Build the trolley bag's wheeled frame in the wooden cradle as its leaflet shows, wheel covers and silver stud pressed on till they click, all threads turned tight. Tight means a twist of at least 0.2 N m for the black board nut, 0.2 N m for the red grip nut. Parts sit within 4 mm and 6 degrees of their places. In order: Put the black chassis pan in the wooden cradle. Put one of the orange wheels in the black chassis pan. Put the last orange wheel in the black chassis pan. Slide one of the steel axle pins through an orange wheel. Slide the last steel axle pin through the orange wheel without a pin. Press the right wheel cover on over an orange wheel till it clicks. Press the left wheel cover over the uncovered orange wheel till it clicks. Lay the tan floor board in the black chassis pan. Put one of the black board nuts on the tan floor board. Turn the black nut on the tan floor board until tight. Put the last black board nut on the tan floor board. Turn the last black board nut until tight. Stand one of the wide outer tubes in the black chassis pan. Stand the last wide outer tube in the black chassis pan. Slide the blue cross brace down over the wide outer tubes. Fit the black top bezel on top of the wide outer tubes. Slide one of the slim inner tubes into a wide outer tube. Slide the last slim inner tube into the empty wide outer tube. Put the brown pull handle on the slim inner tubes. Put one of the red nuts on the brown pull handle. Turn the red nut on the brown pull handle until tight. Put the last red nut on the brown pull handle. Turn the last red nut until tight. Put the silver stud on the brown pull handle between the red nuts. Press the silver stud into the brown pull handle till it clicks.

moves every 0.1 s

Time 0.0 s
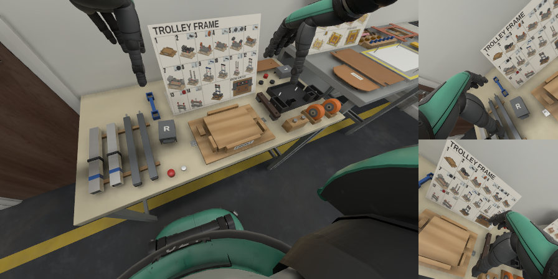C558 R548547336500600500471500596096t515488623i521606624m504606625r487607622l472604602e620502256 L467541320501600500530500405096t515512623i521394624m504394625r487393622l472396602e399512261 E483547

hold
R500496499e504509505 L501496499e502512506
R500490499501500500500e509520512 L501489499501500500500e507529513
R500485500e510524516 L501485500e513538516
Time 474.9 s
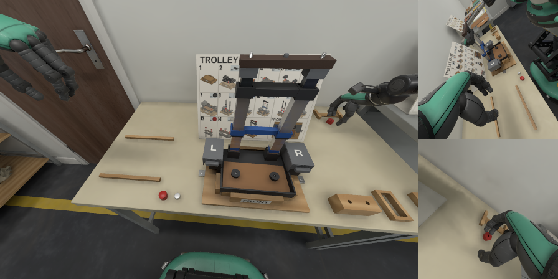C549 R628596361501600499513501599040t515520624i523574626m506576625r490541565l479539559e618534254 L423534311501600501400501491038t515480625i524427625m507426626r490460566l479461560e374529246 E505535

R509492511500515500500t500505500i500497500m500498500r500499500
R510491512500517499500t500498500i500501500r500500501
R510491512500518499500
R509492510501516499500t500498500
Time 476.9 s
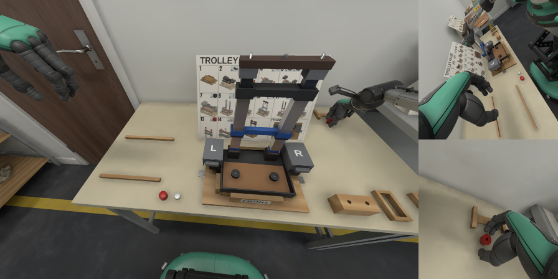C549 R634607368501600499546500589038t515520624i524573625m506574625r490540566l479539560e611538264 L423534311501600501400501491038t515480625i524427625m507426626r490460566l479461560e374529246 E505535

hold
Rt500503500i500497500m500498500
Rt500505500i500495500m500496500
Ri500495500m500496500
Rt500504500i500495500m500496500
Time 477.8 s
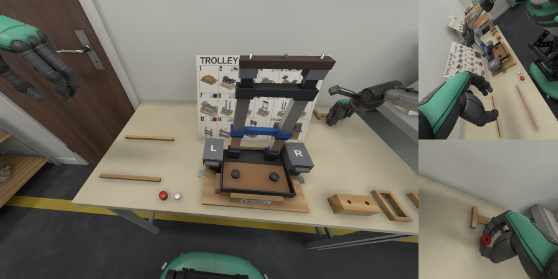C549 R634607368501600499546500589021t515529624i524565625m506566625r490540566l479539559e611538264 L423534311501600501400501491038t515480625i524427625m507426626r490460566l479461560e374529246 E505535

Rt500504499i500497499m500499499r500500499
Rt501508498i499495499m500496499r500500497l500500498
Rt501512496i499493498m500495498
Rt501510497r500500497l501501497
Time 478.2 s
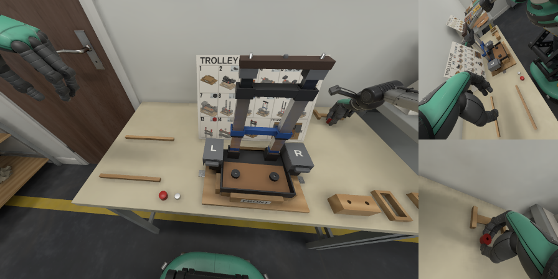C549 R634607368501600499546500589017t515531623i524565625m506563624r490540563l478539558e611538264 L423534311501600501400501491038t515480625i524427625m507426626r490460566l479461560e374530246 E505535

Rt501508498m500498499r500500497l501501497
R499499500t501505499i499494498m500499500
R499498500t502505499r500500497l500500498
R500498500t502512497i499492498m500496499l500500498
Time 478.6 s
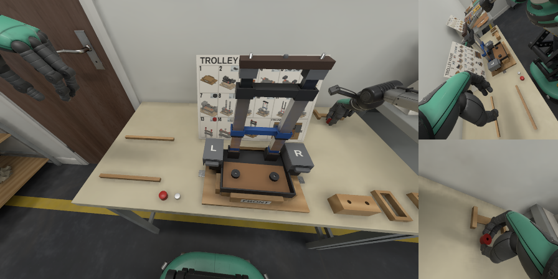C549 R634607368501600499546500589018t515531623i524564625m506563624r490540560l479540555e611538264 L423534311501600501400501491038t515480625i524427625m507426626r490460566l479461560e374529246 E505535

Rt503515496i499491498m500495499r500501497l500501498
Rl500501498
R500499500i498489497m500495498l500501498
R500495500t502511497i498490497r500501499
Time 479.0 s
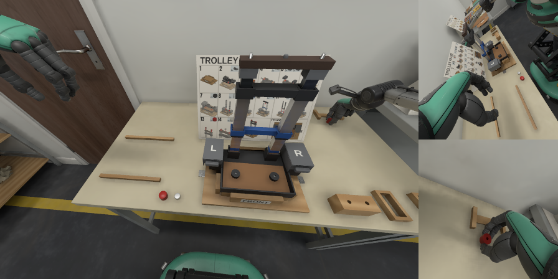C549 R634606368501600499546500589016t515532624i524564625m506562624r490541557l478541552e611538264 L423534311501600501400501491038t515480625i524427625m507426626r490460566l479461560e374529246 E505535

R500490500t502510497i498491497m500496498l500501499
R500486499t501509498i499492498m500498500r499501499
R499484499r499501499
R500483499t501509498i499493498
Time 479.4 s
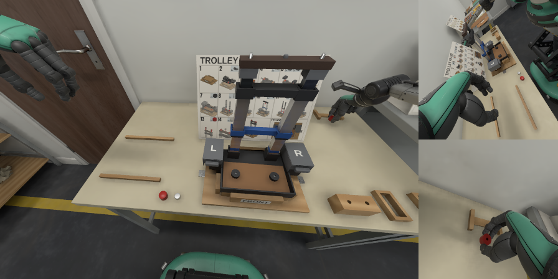C549 R634602368501600499546500589017t515531624i524564625m506562624r490542556l478542551e612536263 L423534311501600501400501491038t515480625i524427625m507426626r490460566l479461560e374529246 E505535

R500483500t502508498m500498499
R500489500t502506498i499495498m500499499
Ri499495499
R500499500t502505499
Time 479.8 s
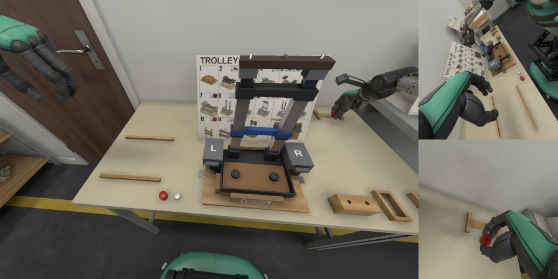C549 R634597368501600499546500589017t515531624i524564625m506562624r490543556l478542551e612535263 L423534311501600501400501491038t515480625i524427625m507426626r490460566l479461560e374529246 E505535

Rt501508498i498494498e500497501
Rt501508498
Ri499493498m500498500
Rt502509498
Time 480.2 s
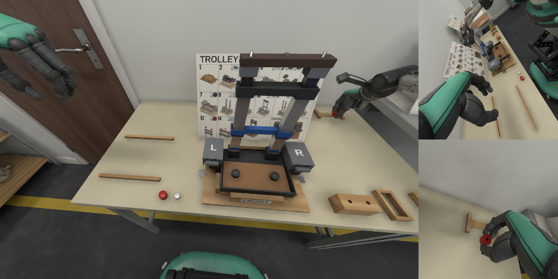C549 R634597368501600499546500589017t515531624i523564625m506562624r490543556l478542551e612533262 L423534311501600501400501491038t515480625i524427625m507426626r490460566l479461560e374529246 E505535

Rt502510497m500497499
Rt502510498
R501500499t502509498m500498499
hold
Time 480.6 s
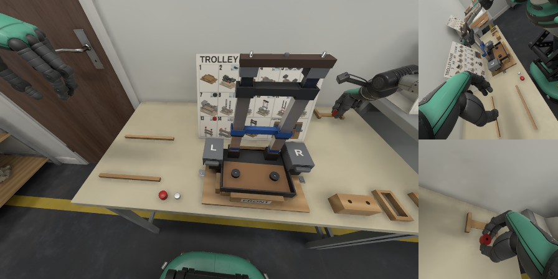C549 R634597368501600499546500589017t516531624i524564625m506562624r490543556l478542551e612533263 L423534311501600501400501491038t515480625i524427625m507426626r490460566l479461560e374529246 E505535

Rt501507498m500499499
Ri499494499m500499500
Rt501506499
Rm500499500r500500501
